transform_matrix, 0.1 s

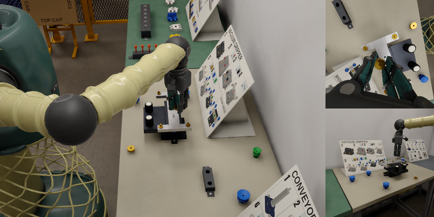R 685 -87 173, 1 -1 -100, -85 53 -1, 25. Camera 728 -1095 1017, -7 76 -65, 100 7 -3
matrix: -0.528 -0.849 0.009 0.685 -0.849 0.528 -0.006 -0.087 0.000 -0.011 -1.000 0.173; gripper: 0.025

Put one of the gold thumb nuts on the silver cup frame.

matrix: -0.482 -0.876 0.000 0.678 -0.876 0.482 -0.002 -0.083 0.002 -0.001 -1.000 0.168; gripper: 0.000
